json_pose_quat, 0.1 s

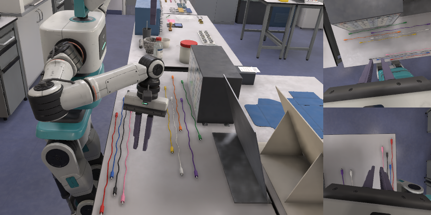R 314 -432 1006, -9 -15 -98, -98 20 6, 19. L 348 135 1268, 0 0 -100, 0 -100 0, 30. Base. Camera 323 -1235 1593, 6 87 -48, 100 -3 5
{"right": {"position": [0.314, -0.432, 1.006], "rotation": [0.085, 0.634, -0.768, 0.029], "gripper": 0.019}, "left": {"position": [0.348, 0.135, 1.268], "rotation": [0.001, 1.000, 0.001, 0.000], "gripper": 0.030}, "base": [0.000, 0.000, 0.000]}

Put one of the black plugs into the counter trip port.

{"right": {"position": [0.269, -0.450, 0.976], "rotation": [0.095, 0.682, -0.722, 0.070]}}
